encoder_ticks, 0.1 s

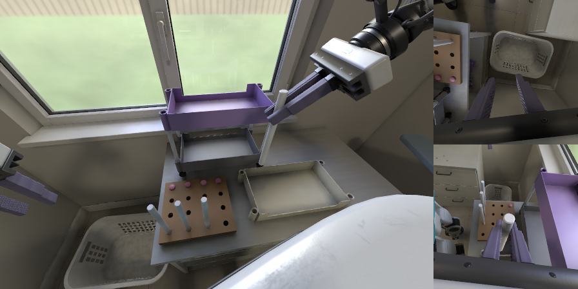R joints 61 101 -31 123 -44 75 145, 347 -271 1191, 31 61 -73, 91 -42 3, 15. L joints 98 59 -85 108 95 -96 -130, 452 280 1044, 9 -2 -100, -1 100 -2, 44. Torso joints 398. Base. Head -25 44. Camera 145 -35 1371, 65 -31 -69, -42 -91 0
2739,3197,1694,3447,1543,2899,3694,15,3163,2724,1077,3279,3124,961,567,44,398,0,0,2048,1762,2548

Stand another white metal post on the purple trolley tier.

2729,3123,1786,3339,1493,3008,3750,0,3163,2723,1077,3279,3124,961,567,44,398,0,0,2048,1762,2548
